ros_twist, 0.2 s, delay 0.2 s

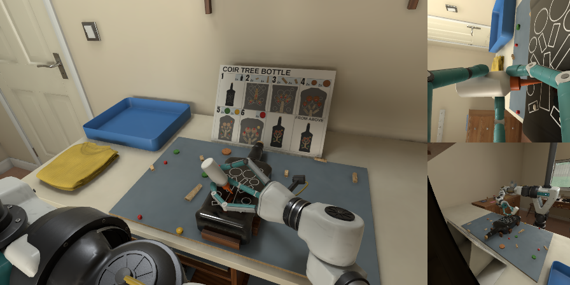R 435 -116 139, 33 93 -17, -38 -4 -93, 34, tips 0 -23 199, 16 9 199, -25 16 199. Camera 5 -362 576, 71 44 -55, 48 -87 -7

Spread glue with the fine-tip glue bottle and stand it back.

twist: {linear: {x: 0.025, y: -0.017, z: 0.029}, angular: {x: 0.00, y: 0.00, z: 0.00}}
gripper: {position: 0.019}
thumb: {thumb_x: 0.000, thumb_y: 0.000, thumb_z: 0.000}
index: {index_x: 0.000, index_y: 0.000, index_z: 0.000}
middle: {middle_x: 0.000, middle_y: 0.000, middle_z: 0.000}
